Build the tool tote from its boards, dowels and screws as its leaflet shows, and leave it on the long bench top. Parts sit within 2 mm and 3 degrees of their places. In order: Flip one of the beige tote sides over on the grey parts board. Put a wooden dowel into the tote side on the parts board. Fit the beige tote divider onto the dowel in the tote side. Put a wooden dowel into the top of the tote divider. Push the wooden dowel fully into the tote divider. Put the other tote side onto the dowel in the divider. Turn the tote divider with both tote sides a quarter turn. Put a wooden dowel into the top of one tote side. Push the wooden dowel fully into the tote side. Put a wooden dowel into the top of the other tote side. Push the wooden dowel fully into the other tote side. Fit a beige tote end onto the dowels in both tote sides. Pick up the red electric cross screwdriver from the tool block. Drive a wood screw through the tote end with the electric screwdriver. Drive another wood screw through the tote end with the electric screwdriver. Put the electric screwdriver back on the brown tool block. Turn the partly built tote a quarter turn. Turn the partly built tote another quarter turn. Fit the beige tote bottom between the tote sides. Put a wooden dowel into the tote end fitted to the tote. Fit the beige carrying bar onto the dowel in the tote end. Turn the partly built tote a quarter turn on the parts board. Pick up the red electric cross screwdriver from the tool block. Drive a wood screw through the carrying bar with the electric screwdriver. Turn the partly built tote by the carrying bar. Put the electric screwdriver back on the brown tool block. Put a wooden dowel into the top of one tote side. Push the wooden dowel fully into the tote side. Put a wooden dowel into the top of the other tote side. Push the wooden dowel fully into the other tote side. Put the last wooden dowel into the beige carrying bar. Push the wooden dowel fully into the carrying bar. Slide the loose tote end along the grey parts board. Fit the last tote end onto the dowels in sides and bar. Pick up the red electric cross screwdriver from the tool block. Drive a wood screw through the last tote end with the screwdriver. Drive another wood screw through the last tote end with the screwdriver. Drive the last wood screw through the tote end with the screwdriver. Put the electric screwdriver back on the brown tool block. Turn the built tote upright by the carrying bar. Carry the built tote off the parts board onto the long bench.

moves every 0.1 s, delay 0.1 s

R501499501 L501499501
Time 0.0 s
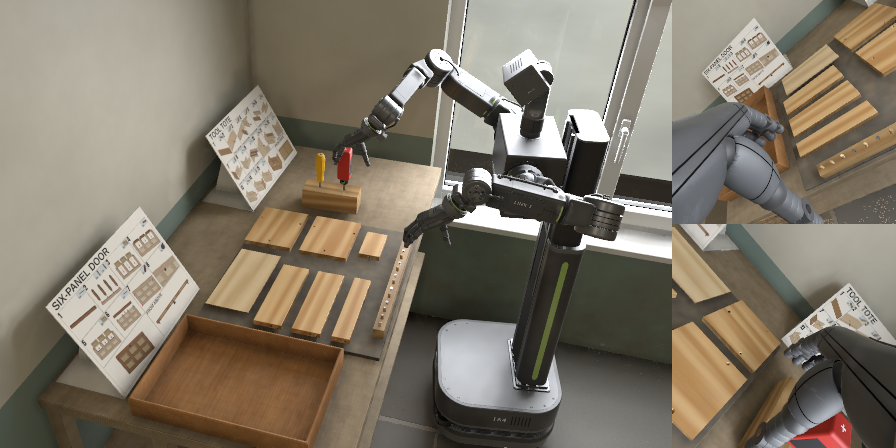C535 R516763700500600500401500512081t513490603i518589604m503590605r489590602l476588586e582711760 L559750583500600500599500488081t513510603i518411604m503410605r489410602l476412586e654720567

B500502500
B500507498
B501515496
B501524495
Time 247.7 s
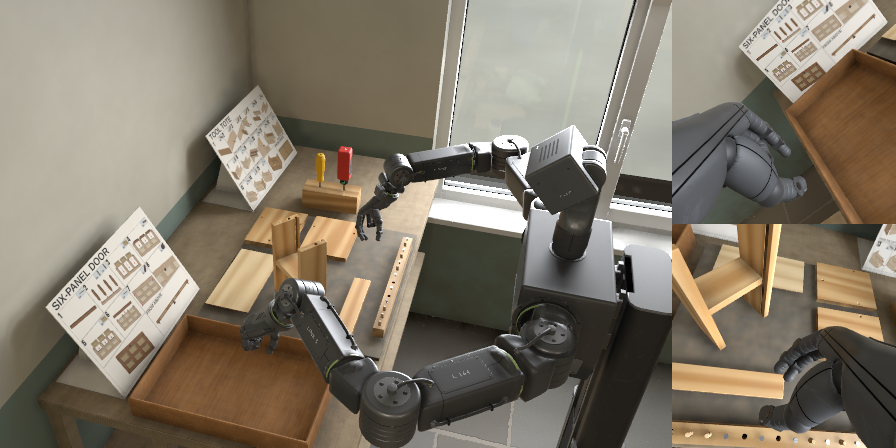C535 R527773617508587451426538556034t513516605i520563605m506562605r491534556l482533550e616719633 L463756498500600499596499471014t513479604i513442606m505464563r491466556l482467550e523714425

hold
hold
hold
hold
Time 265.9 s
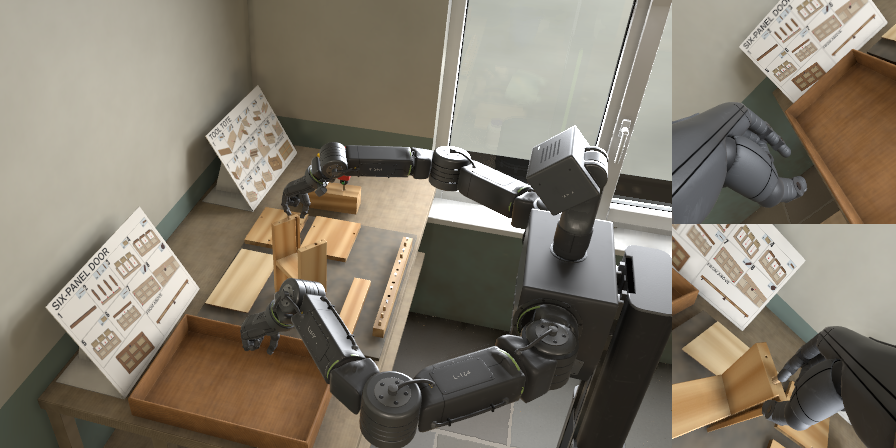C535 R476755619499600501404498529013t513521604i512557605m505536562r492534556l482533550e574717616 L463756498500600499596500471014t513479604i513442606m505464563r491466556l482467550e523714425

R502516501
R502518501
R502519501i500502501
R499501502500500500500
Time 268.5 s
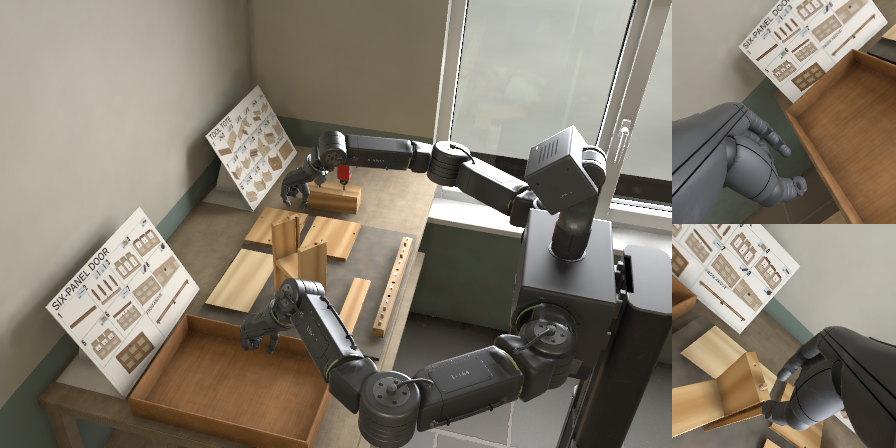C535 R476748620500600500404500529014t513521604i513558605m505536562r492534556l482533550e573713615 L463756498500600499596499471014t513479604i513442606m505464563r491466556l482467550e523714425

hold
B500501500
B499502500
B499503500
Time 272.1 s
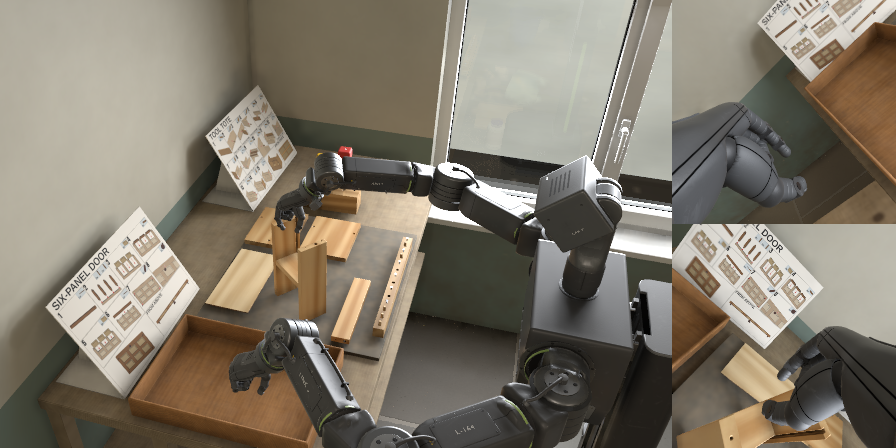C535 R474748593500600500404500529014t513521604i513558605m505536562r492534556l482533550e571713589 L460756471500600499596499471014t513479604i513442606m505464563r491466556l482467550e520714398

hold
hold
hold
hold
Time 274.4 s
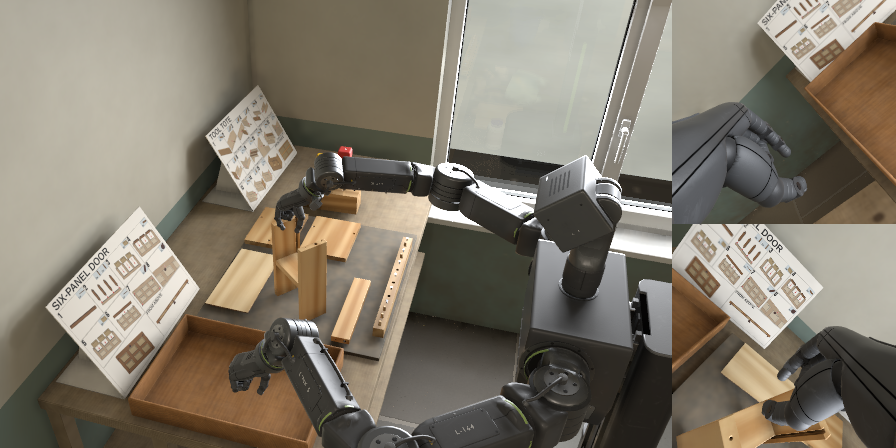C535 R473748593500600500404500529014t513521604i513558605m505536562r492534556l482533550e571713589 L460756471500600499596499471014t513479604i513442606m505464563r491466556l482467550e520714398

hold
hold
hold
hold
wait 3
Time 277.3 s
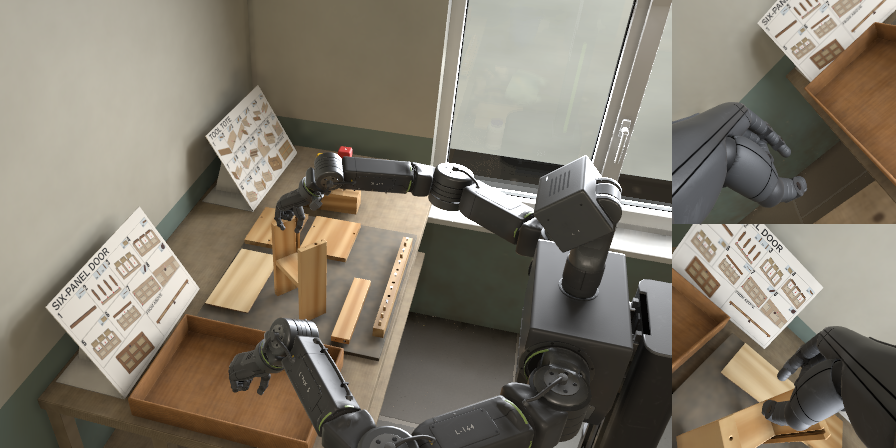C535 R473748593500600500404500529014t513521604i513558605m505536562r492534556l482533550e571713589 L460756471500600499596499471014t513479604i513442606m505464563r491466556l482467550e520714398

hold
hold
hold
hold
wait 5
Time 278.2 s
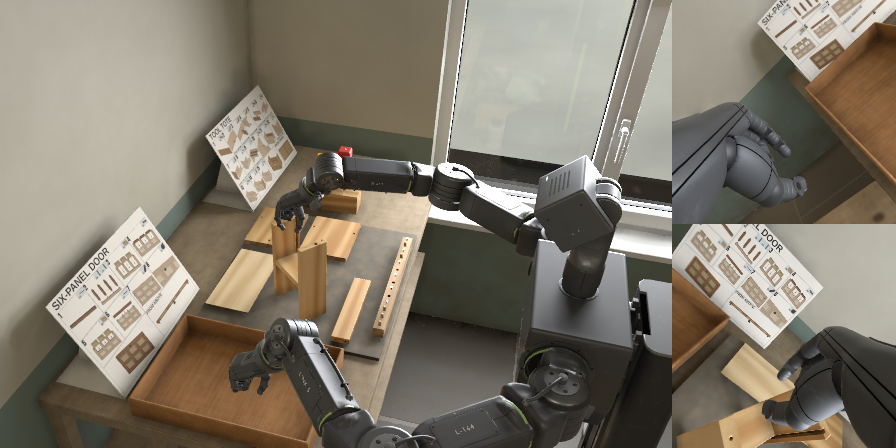C535 R473748593500600500404500529014t513521604i513558605m505536562r492534556l482533550e571713589 L460756471500600499596499471014t513479604i513442606m505464563r491466556l482467550e520714398

hold
hold
hold
hold
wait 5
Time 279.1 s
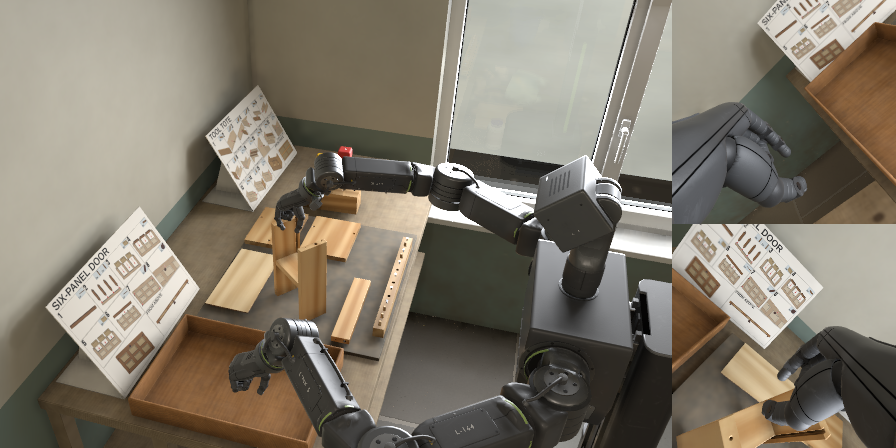C535 R473748593500600500404500529014t513521604i513558605m505536562r492534556l482533550e571713589 L460756471500600499596499471014t513479604i513442606m505464563r491466556l482467550e520714398

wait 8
R509499498t500502500i500498500
R517499497t500504499i500497499r500500499
R533499496t500501500i500499500r499500500
R545499494t500502500i500498500
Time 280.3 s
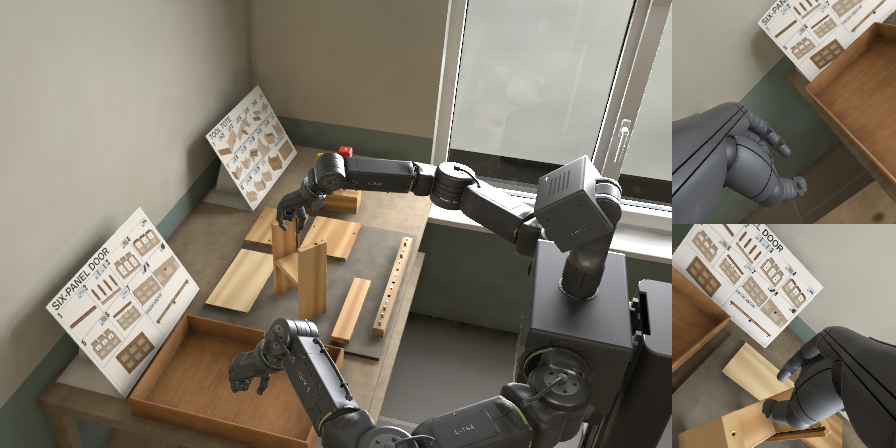C535 R475748592500600501404500529011t513523604i513556605m505536562r492534555l482533550e573714590 L460756471500600499596499471014t513479604i513442606m505464563r491466556l482467550e520714398

R558500493t501506499i501494499m500500498r500500498l500500498
R564500491t501500500i499500500m500500501r501500500l501500500
R568500490t500498501m500500501r500500501l500500501
R568499490i499503501r500500501l500500501
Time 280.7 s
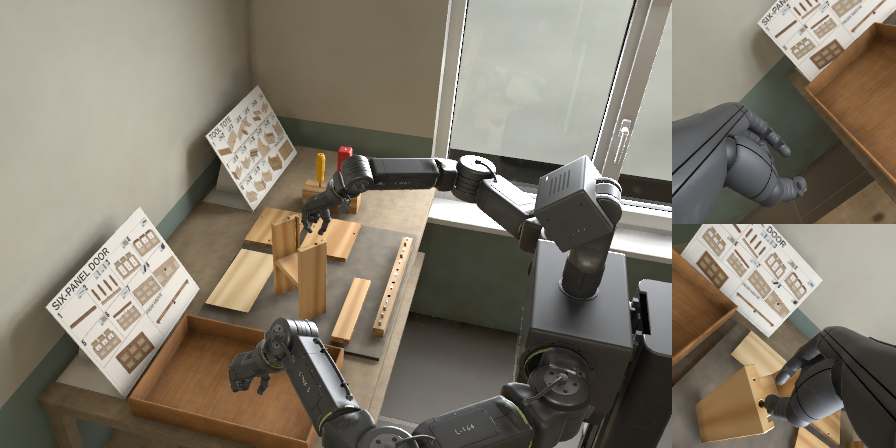C535 R490748591499600501404499529006t513526604i514553604m506536561r492534554l482533549e589714600 L460756472500600499596499471014t513479604i513442606m505464563r491466556l482467550e520714398

R568501490
R565503490
R558513491
R548524493
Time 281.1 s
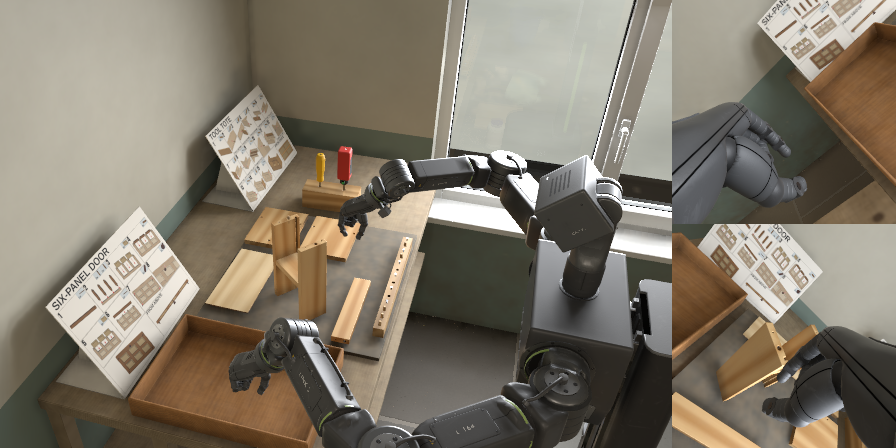C535 R515748587499600501404499529011t513523605i512556605m506536562r492534555l482533550e609715606 L460756472500600499596499471014t513479604i513442606m505464563r491466556l482467550e520714398

R535539495
R523552497
R515560497
R512565498
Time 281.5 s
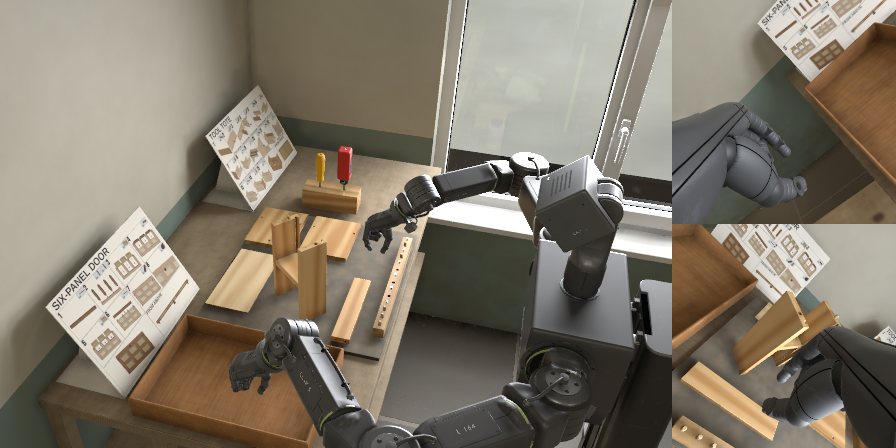C535 R529760585499600501404499529011t513523605i512556605m506536562r492534555l482533550e622717607 L460756472500600499596499471014t513479604i513442606m505464563r491466556l482467550e520714398

R511566498
R511566498
R510563497
R509559497e490515498
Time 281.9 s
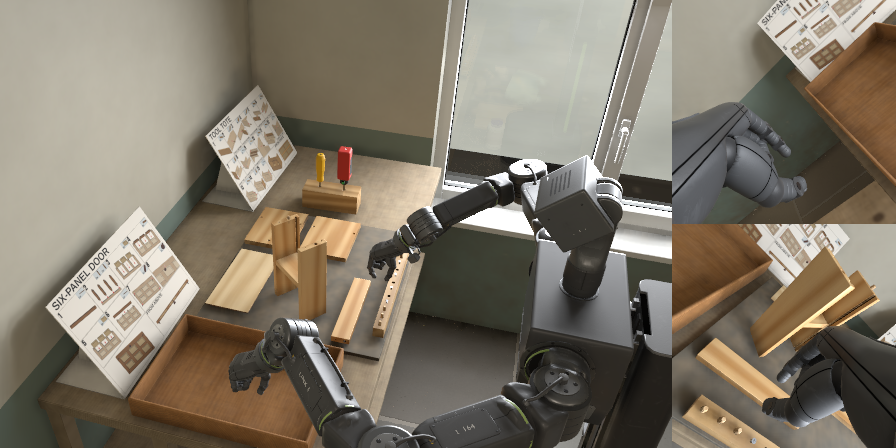C535 R532783585500600500404500529011t513523605i512556605m506536562r492534555l482533550e623722607 L460756472500600499596499471014t513479604i513442606m505464563r491466556l482467550e520714398

R507550498e489513498
R505540499
R503528499
R502519500
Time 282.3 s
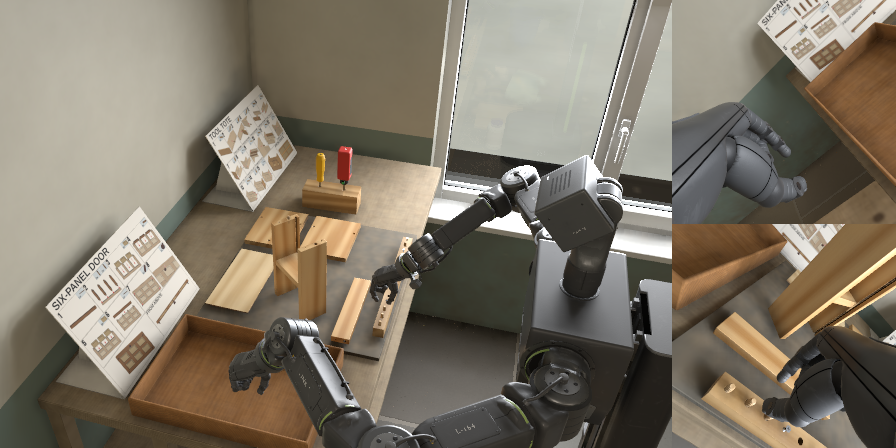C535 R534800584500600500404500529011t513523605i512556605m506536562r492534555l482533550e620727606 L460756472500600499596499471014t513479604i513442606m505464563r491466556l482467550e520714398

R501509499
hold
hold
hold
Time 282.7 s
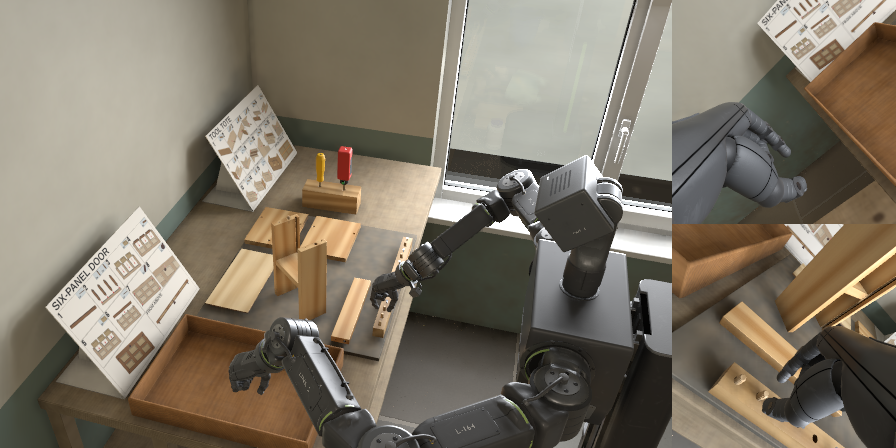C535 R535806584500600500404500529011t513523605i512556605m506536562r492534555l482533550e619729606 L460756472500600499596499471014t513479604i513442606m505464563r491466556l482467550e520714398

hold
hold
R500498499
hold
hold
R500499500
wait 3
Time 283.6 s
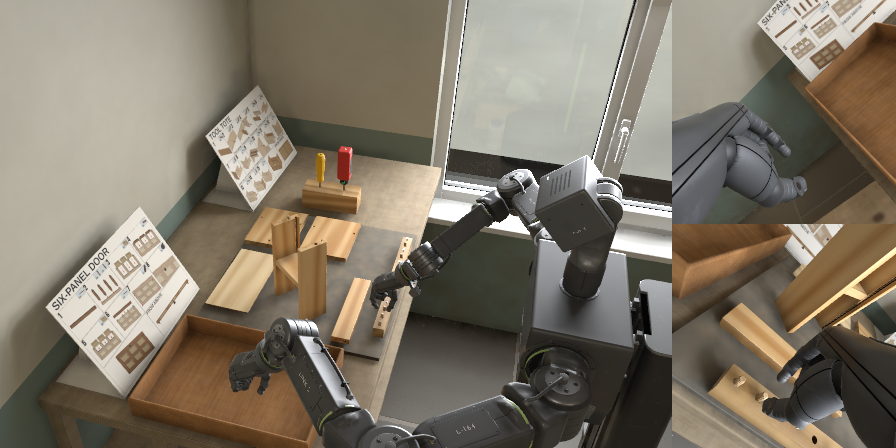C535 R534806584500600500404500529011t513523605i512556605m506536562r492534555l482533550e619729606 L460756472500600499596499471014t513479604i513442606m505464563r491466556l482467550e520714398

hold
hold
hold
hold
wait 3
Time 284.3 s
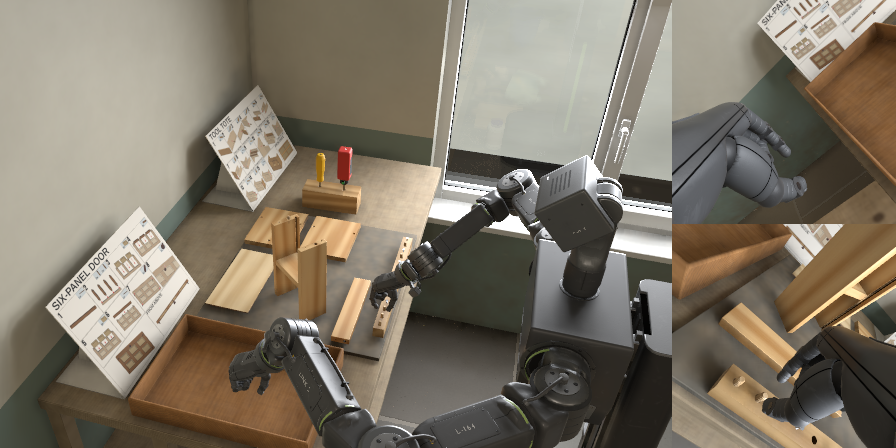C535 R534806584500600500404500529011t513523605i512556605m506536562r492534555l482533550e619729606 L460756472500600499596499471014t513479604i513442606m505464563r491466556l482467550e520714398

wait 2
R501501499
R501503499
R501506499
R501509499
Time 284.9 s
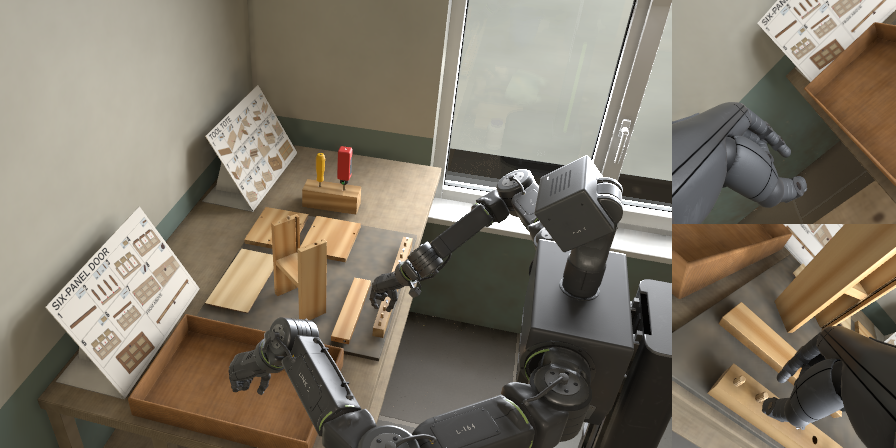C535 R534806584500600500404500529011t513523605i512556605m506536562r492534555l482533550e619729606 L460756472500600499596499471014t513479604i513442606m505464563r491466556l482467550e520714398

R501511499
R501512499
R501509499
R501506499
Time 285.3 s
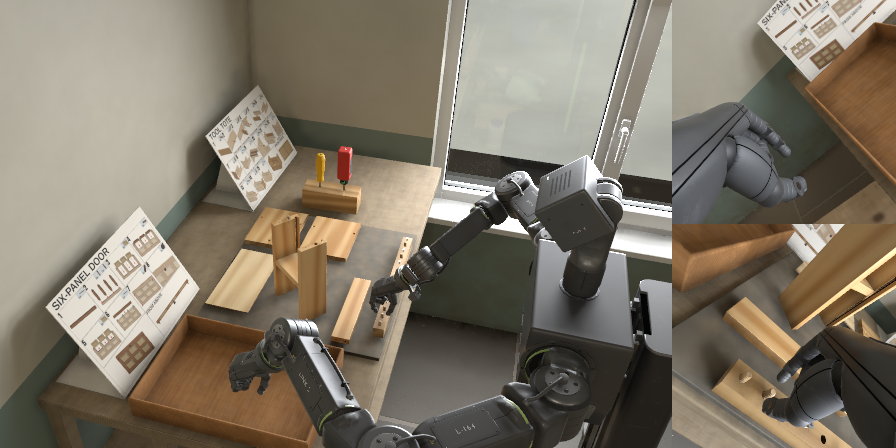C535 R534809584500600500404500529011t513523605i512556605m506536562r492534555l482533550e618730605 L460756472500600499596499471014t513479604i513442606m505464563r491466556l482467550e520714398

R501503499
hold
hold
hold
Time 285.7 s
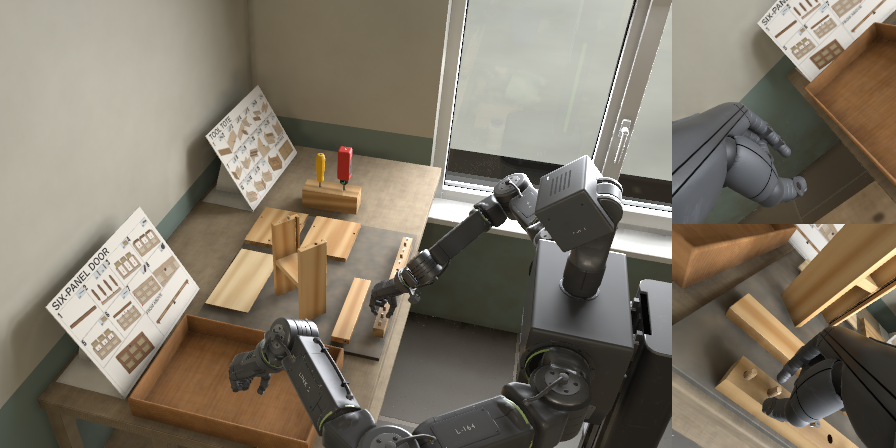C535 R534812584500600500404500529011t513523605i512556605m506536562r492534555l482533550e617731605 L460756472500600499596499471014t513479604i513442606m505464563r491466556l482467550e520714398

Rt500507500i501494500
hold
Rt500507500i501494500
Rt500507500i501494500
Rt499506500i500494500
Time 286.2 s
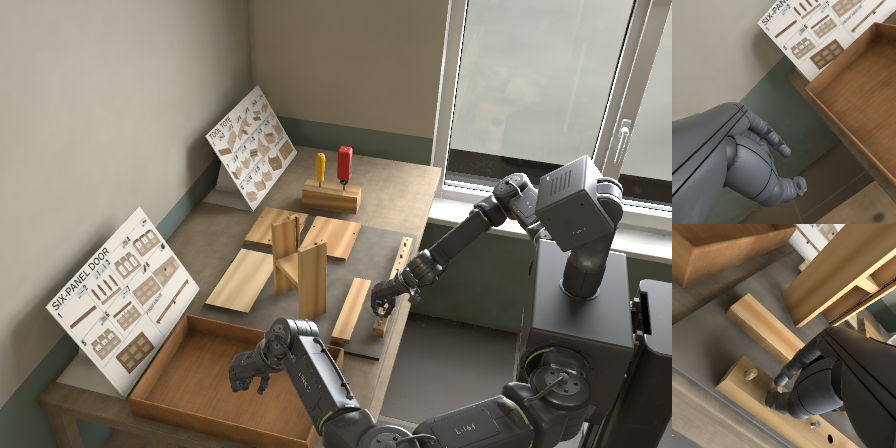C535 R534812584500600500404500529000t513530605i514550606m506536562r492534555l482533550e617731605 L460756472500600499596499471014t513479604i513442606m505464563r491466556l482467550e520714398

Rt500502499i500496500
Rt501507497i501494497m500500499l500500499
Rt501510496i501491496m500500497r500500497l501500498
Ri501492497
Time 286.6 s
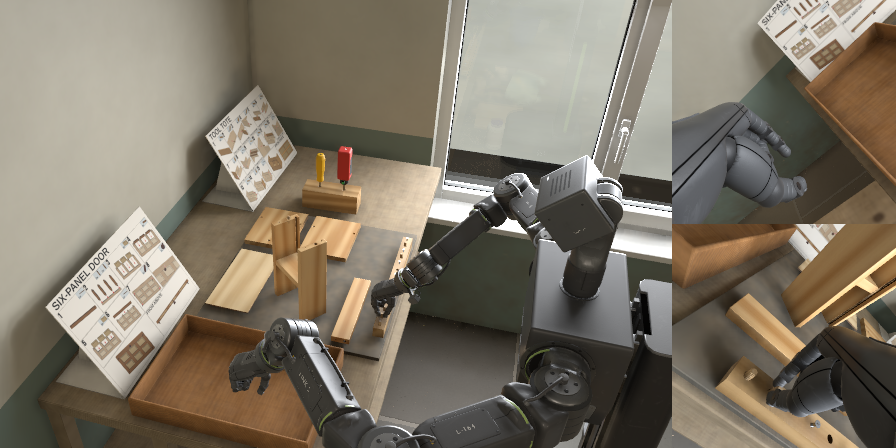C535 R534812584500600500404500529000t513532605i514548606m506536562r492534555l482533550e617731605 L460756472500600499596499471014t513479604i513442606m505464563r491466556l482467550e520714398

Rt501510497i502491497m500500497l501500498
Rm500500497r500500498l500500498
Rr500500498l500500498
Ri501491497m500500497r500500498l500500498
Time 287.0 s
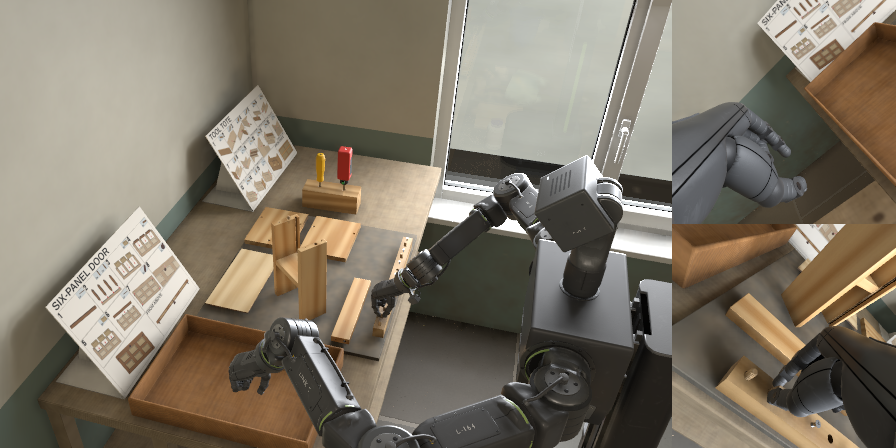C535 R534812584500600500404500529000t513533605i514548606m506536558r492534552l482533547e617731605 L460756472500600499596499471014t513479604i513442606m505464563r491466556l482467550e520714398

Rt501507498i500493498r500500498
Rt501506498i500494498r500501499l500501499
Rm500500501
hold
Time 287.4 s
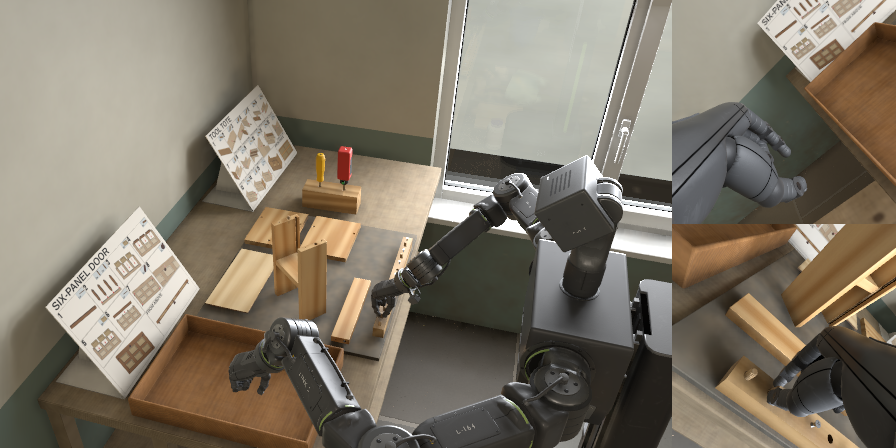C535 R534812584500600500404500529000t513532605i513548606m506537556r492534550l482533545e617731605 L460756472500600499596499471014t513479604i513442606m505464563r491466556l482467550e520714398

R501497499
R501492499
R501484499
R501475500
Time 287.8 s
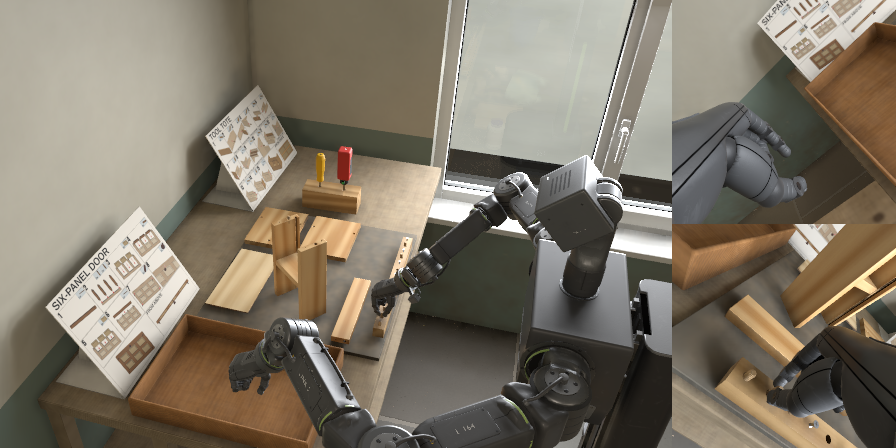C535 R534811584500600500404500529000t513532605i513548606m506537557r492535550l482534545e617731605 L460756472500600499596499471014t513479604i513442606m505464563r491466556l482467550e520714398

R500465500
R499455500
R497447500
R496440500
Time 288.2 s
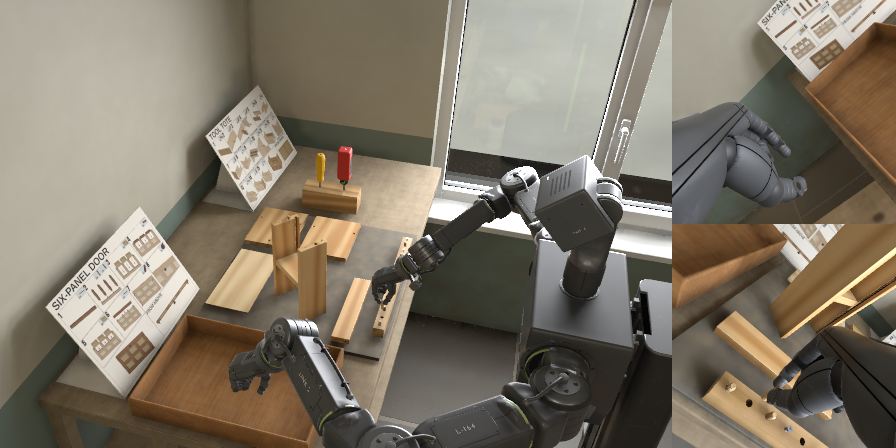C535 R534798584500600500404500529000t513532605i513548606m506537557r492535550l482534545e620727606 L460756472500600499596499471014t513479604i513442606m505464563r491466556l482467550e520714398

R495436500
R495433500t501508498i501492498l500500501
R495432500
R494432500t501509498i501491497m500501499l500500499
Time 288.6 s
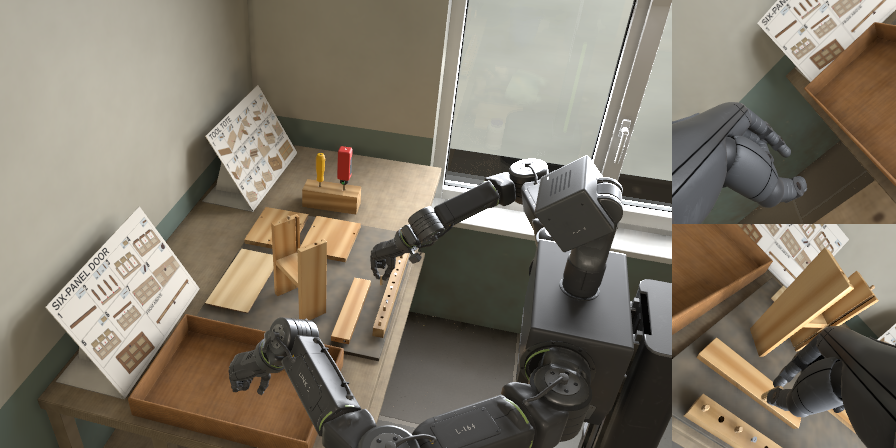C535 R532776584500600500404500529000t513532605i513548606m506537557r492535550l482534546e624721607 L460756472500600499596499471014t513479604i513442606m505464563r491466556l482467550e520714398

R493434500i502490496m500501498r499501499
R491436501
R483445503t501510497i501491497r500501499l500501499
R473456505m500500499r500500499
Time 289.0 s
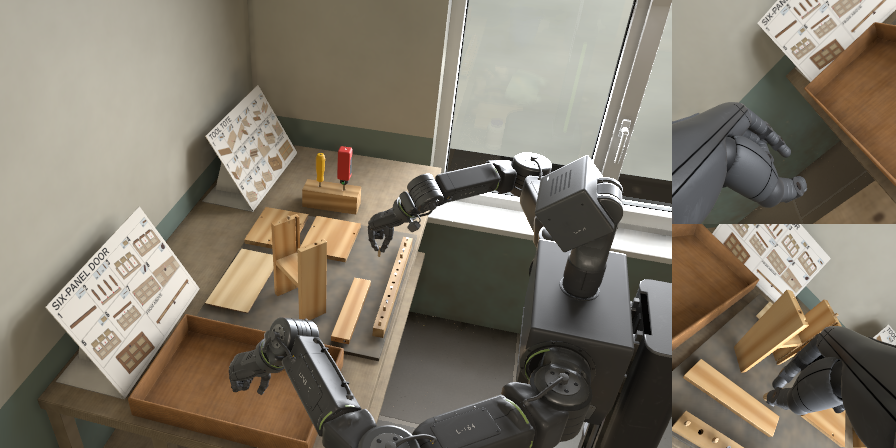C535 R529754585500600500404500529000t513535605i514544604m506538555r491535549l482534545e623717607 L460756472500600499596499471014t513479604i513442606m505464563r491466556l482467550e520714398

R460472507500499500500r500500499
R448484510t501508497i501494498
R454494509
R472498505
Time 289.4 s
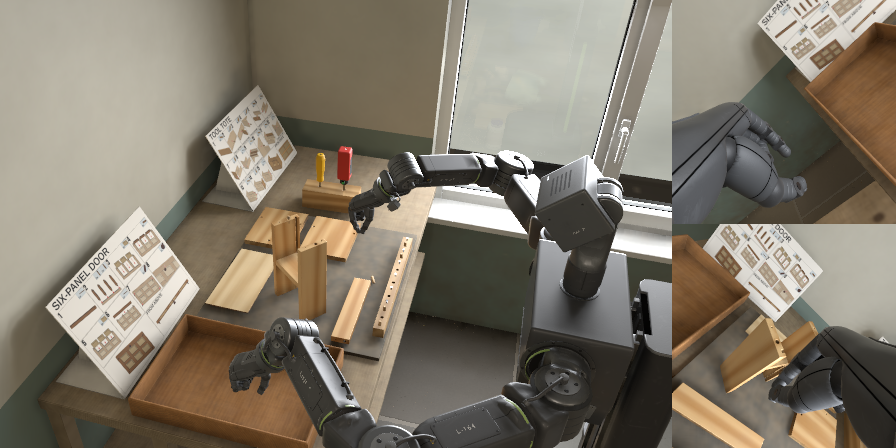C535 R515744588501600500404501528000t512536604i514544605m506538554r491535548l482535544e610715606 L460756472500600499596500471014t513479604i513442606m505464563r491466556l482467550e520714398

hold
hold
Rt501504499i501497499
Rm500500501r500500501l501499501
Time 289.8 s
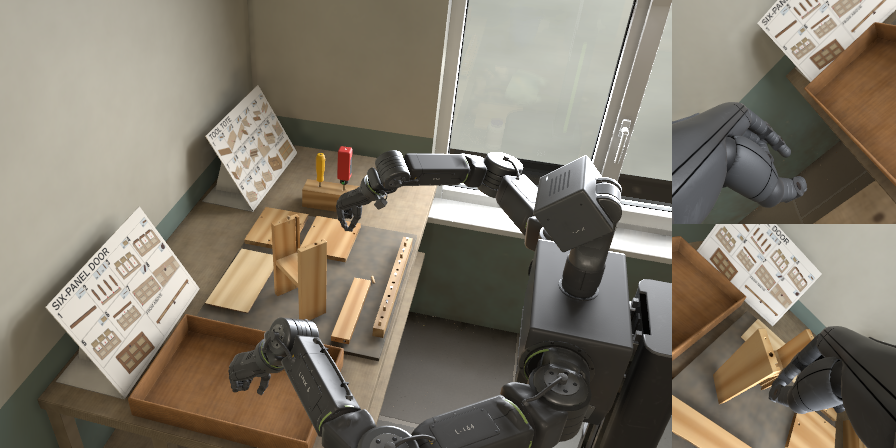C535 R510744589500600500404500528000t512536604i514544605m506538554r491535548l482535544e604716605 L460756472500600499596499471014t513479604i513442606m505464563r491466556l482467550e520714398

Rt500503498m500499502
Ri500497499r500499502l500499502
R501499499m500500502l500500501
Rt501504499
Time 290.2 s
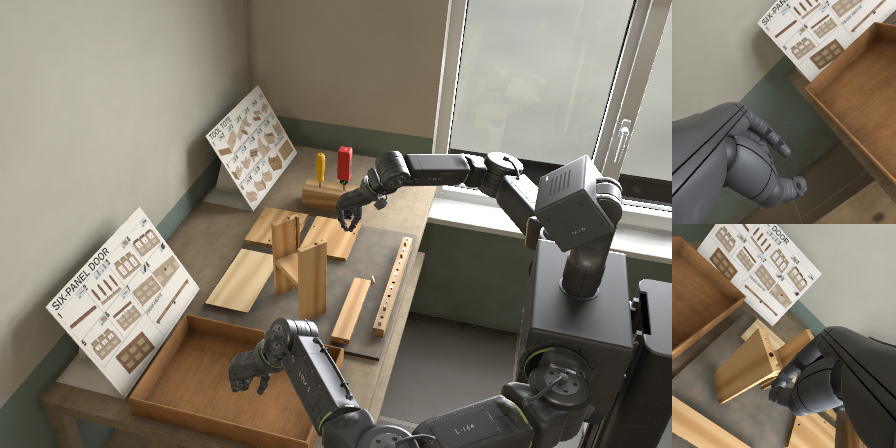C535 R510744589500600500404500528000t512535604i514544605m506537556r492535550l482534545e604716605 L460756472500600499596499471014t513479604i513442606m505464563r491466556l482467550e520714398

hold
hold
hold
hold
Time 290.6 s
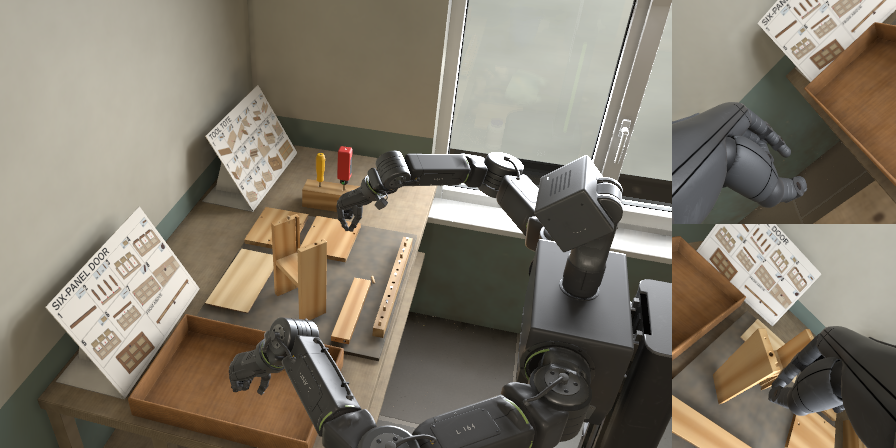C535 R510744589500600500404500528000t512535604i514544605m506537557r492534551l482534546e604716605 L460756472500600499596499471014t513479604i513442606m505464563r491466556l482467550e520714398

hold
hold
hold
hold
hold
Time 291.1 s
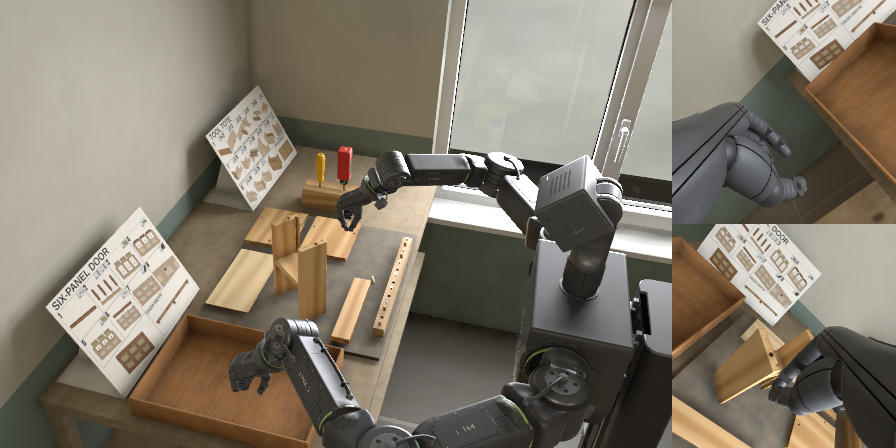C535 R510744589500600500404500528000t512535604i514544605m506537557r492534551l482534546e604716605 L460756472500600499596499471014t513479604i513442606m505464563r491466556l482467550e520714398

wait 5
Ri501498499
hold
hold
hold
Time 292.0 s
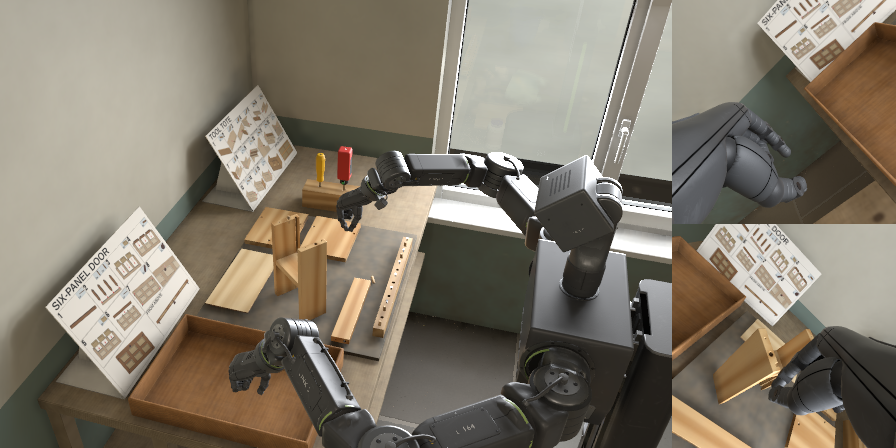C535 R510744589500600500404500528000t513535604i515545605m506537557r492534551l482534546e604716605 L460756472500600499596499471014t513479604i513442606m505464563r491466556l482467550e520714398

hold
hold
hold
hold
hold
hold
hold
hold
hold
Ri500497499
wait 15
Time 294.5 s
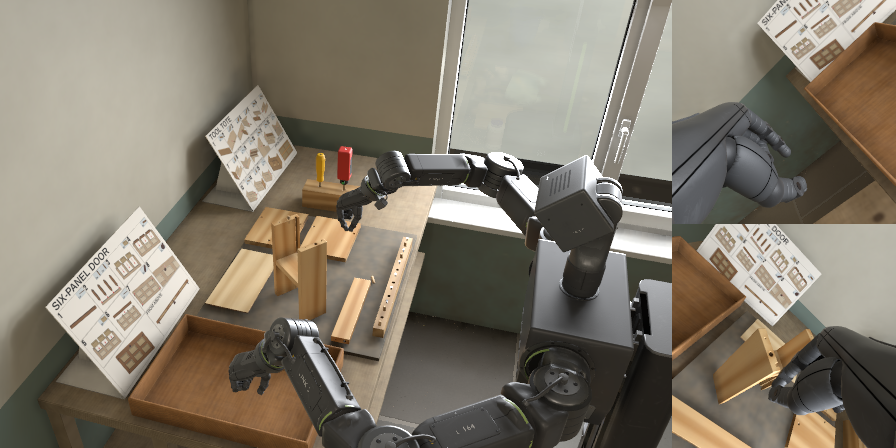C535 R510744589500600500404500528000t513535604i514545605m506537557r492534551l482534546e604716605 L460756472500600499596499471014t513479604i513442606m505464563r491466556l482467550e520714398

hold
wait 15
Rt500500499i500502501
Rt499487502i498517503m500499501r500500501
Rt499471503i498529503m500499503r500500502l500500501
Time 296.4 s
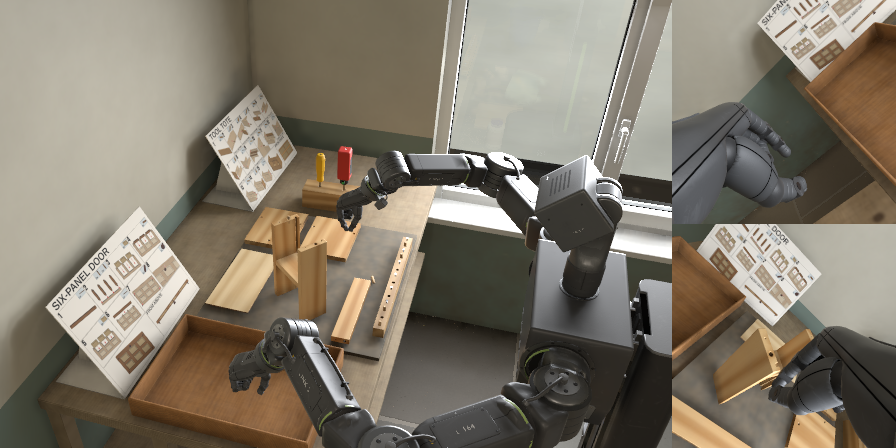C535 R510744589500600500404500528000t513535604i514545605m506537557r492534551l482534546e604716605 L460756472500600499596499471014t513479604i513442606m505464563r491466556l482467550e520714398

Rt501463501i499538498m500500504
Rt501469498m500500502r500500502l500500501
Rt501479496i501516496m500500503l500500501
Rt500489497r500500502l500500501
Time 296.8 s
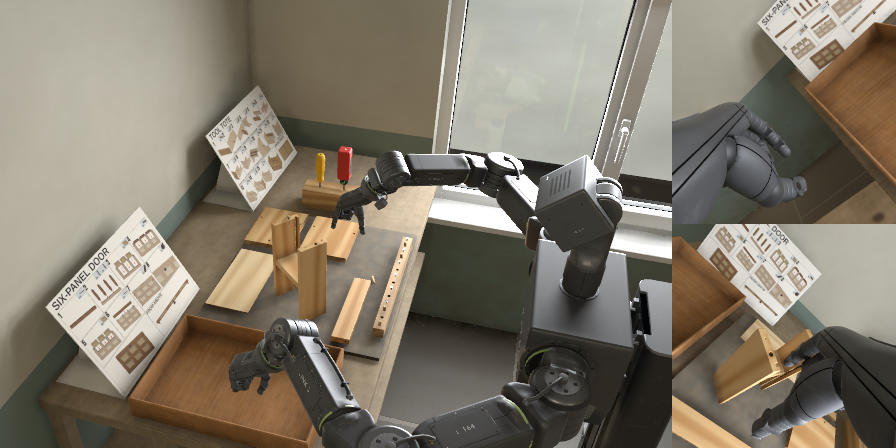C535 R510744589500600500404500528048t513500606i512583606m506537561r492534552l482534547e604716605 L460756472500600499596499471014t513479604i513442606m505464563r491466556l482467550e520714398

Rl500500501
Ri500502499l500500501
Rr500500501l500500501
hold
Rr500499501l501500501
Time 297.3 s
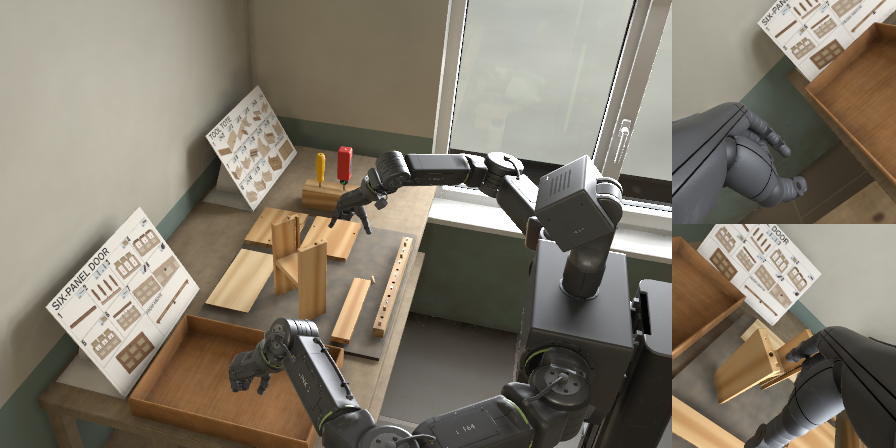C535 R510744589500600500404500528059t513489603i513585605m506536563r492534555l481534549e604716605 L460756472500600499596499471014t513479604i513442606m505464563r491466556l482467550e520714398

hold
hold
Rl500499501
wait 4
R503501499498500499500
R506503498495501498500
R511507496491501497500
R516511494486502496500
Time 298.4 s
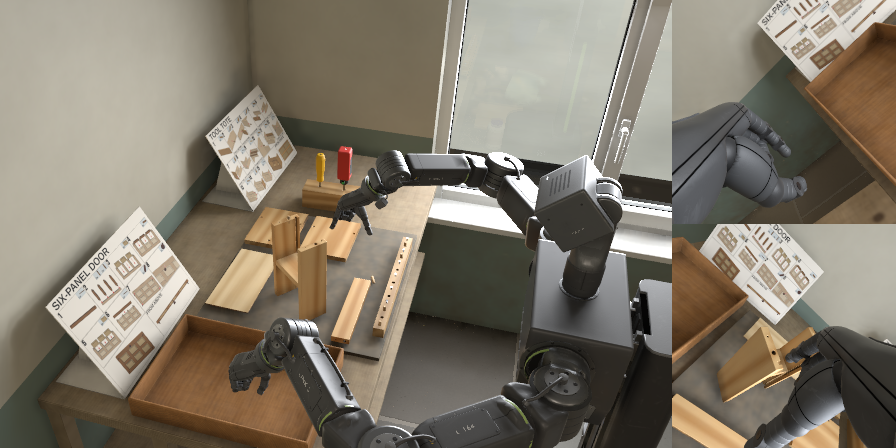C535 R511745589501600497404502529059t513489603i513585605m506536563r492533556l482533550e604716605 L460756472500600499596499471014t513479604i513442606m505464563r491466556l482467550e520714398

R521513491481502494500
R526514489476504492500
R530512487471505491500
R534508485466506491500
